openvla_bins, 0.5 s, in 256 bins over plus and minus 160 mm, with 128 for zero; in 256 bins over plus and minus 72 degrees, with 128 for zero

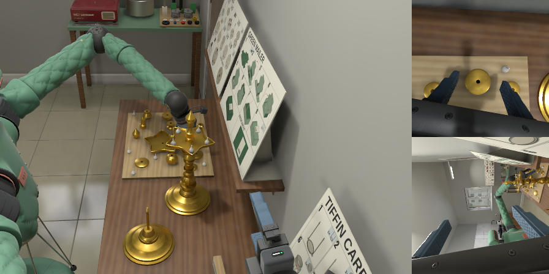R 94 152 733, -19 -64 74, 9 74 67, 110. L -36 27 1660, 37 77 51, -12 59 -80, 74. Camera 1087, 5 -80 -59

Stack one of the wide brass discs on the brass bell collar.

128 128 128 128 128 128 255 128 141 137 127 127 128 171
